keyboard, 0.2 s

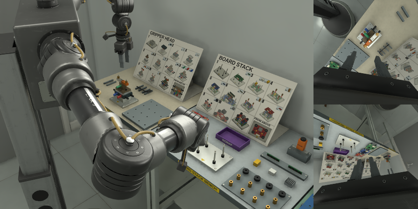R 77 667 802, -2 71 71, -100 1 -3, 21. L -169 673 1427, 0 100 0, 32 0 95, 55. Base. Camera 1774, -1 54 84, 100 1 0

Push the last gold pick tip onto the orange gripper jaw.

esc
